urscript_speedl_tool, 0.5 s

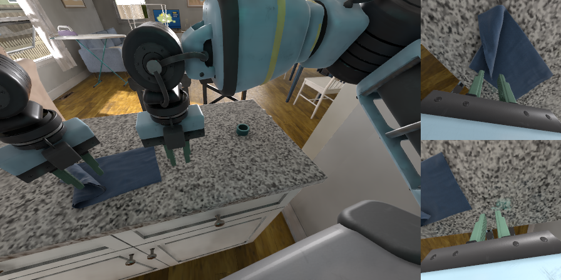R -71 255 208, 0 100 0, 96 1 28, 21. L -274 275 171, 0 100 0, 57 0 82, 30. Camera 1253, 0 69 73, 100 0 0

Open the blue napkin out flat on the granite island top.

speedl(in_tool([0.000, 0.000, 0.000, 0.00, 0.00, 0.00]), a=5) # right
rq_move(206) # right
speedl(in_tool([-0.012, 0.005, 0.068, -0.01, -0.01, -0.18]), a=5) # left
rq_move(185) # left
